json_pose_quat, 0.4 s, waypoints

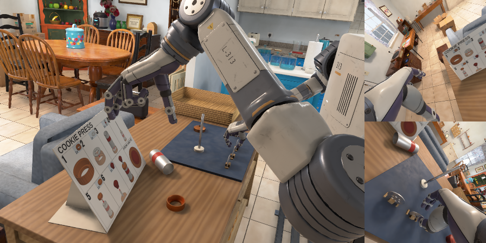R 304 -456 84, -8 -24 -97, 96 -29 0, 22, tips 15 29 124, 23 66 125, 6 66 125, -10 40 66, -21 39 59. L 591 209 450, 0 0 -100, -100 0 0, 96, tips 15 12 123, 23 -106 124, 6 -106 125, -10 -40 67, -22 -39 60. Base. Camera 483 718 656, 5 -92 -38, -99 -9 8
{"right": {"position": [0.304, -0.456, 0.084], "rotation": [0.076, 0.797, 0.590, -0.103], "gripper": 0.022, "thumb": [0.015, 0.029, 0.124], "index": [0.023, 0.066, 0.125], "middle": [0.006, 0.066, 0.125], "ring": [-0.010, 0.040, 0.066], "little": [-0.021, 0.039, 0.059]}, "left": {"position": [0.591, 0.209, 0.450], "rotation": [0.001, 0.708, -0.707, 0.000], "gripper": 0.096, "thumb": [0.015, 0.012, 0.123], "index": [0.023, -0.106, 0.124], "middle": [0.006, -0.106, 0.125], "ring": [-0.010, -0.040, 0.067], "little": [-0.022, -0.039, 0.060]}, "base": [0.000, 0.000, 0.000]}

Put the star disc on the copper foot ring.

{"right": {"position": [0.302, -0.460, 0.070], "gripper": 0.015, "thumb": [0.015, 0.034, 0.123], "index": [0.023, 0.063, 0.124], "middle": [0.006, 0.063, 0.124], "ring": [-0.010, 0.040, 0.065], "little": [-0.021, 0.039, 0.058]}, "left": {"ring": [-0.011, -0.040, 0.067], "little": [-0.021, -0.039, 0.059]}, "base": [0.000, 0.000, -0.001]}
